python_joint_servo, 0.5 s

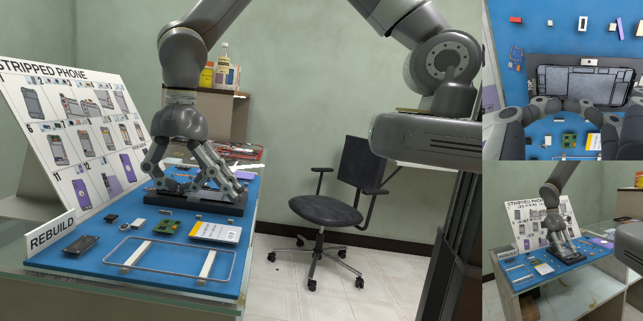R joints -1 44 32 108 -46 47 -153, 514 234 37, -3 -1 -100, -97 -26 3, 1, tips 0 -13 158, 30 122 160, 0 11 160, -30 122 160. Torso joints 907. Base. Camera 192 749 240, 34 -92 -21, -93 -37 10
arm.servo_j([-0.020, 0.759, 0.564, 1.892, -0.811, 0.815, -2.671])
arm.gripper.move(0.001)
arm.move_thumb(0.000, -0.013, 0.158)
arm.move_index(0.030, 0.122, 0.160)
arm.move_middle(0.000, 0.011, 0.160)
arm.move_ring(-0.030, 0.122, 0.160)
torso.move(0.907)
base.move(0.000, 0.000, 0.000)

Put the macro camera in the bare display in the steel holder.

arm.servo_j([-0.021, 0.762, 0.562, 1.893, -0.812, 0.814, -2.669])
arm.gripper.move(0.008)
arm.move_thumb(0.000, -0.017, 0.157)
arm.move_index(0.030, 0.124, 0.157)
arm.move_middle(0.000, 0.014, 0.160)
arm.move_ring(-0.030, 0.124, 0.157)
